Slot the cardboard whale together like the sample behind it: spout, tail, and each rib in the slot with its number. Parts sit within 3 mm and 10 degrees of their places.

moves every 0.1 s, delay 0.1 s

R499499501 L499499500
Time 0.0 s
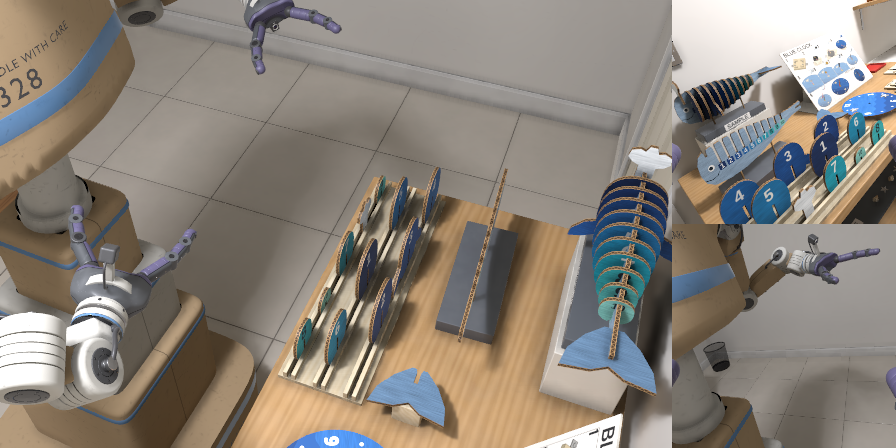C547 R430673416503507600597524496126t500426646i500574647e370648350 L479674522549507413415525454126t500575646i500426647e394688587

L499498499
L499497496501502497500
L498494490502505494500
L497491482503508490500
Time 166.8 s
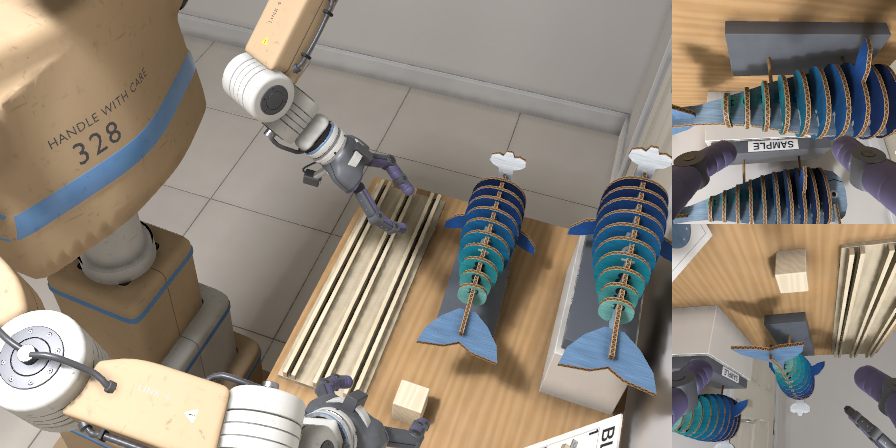C547 R511696364540567563416500554089t500447646i500553646e432639340 L521695448572569491519493598060t500539646i500462647e492606477

hold
hold
hold
hold
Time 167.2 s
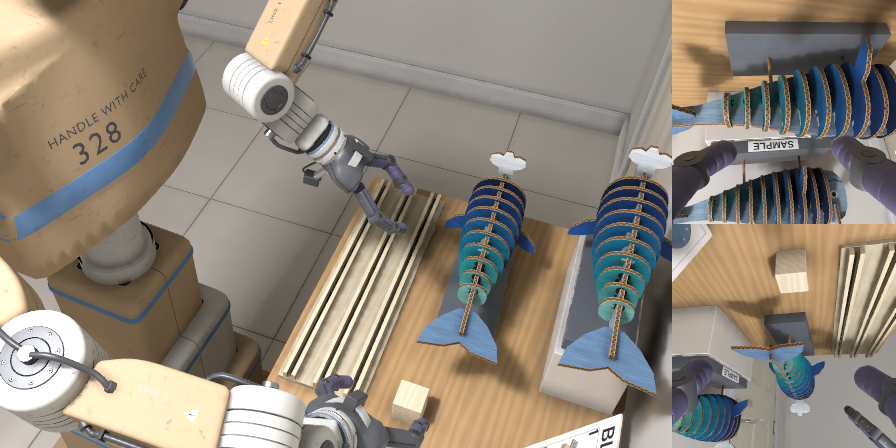C547 R511696364540567563416500554089t500447646i500553646e432639340 L521695448572569491519493598060t500539646i500462647e492606477

done
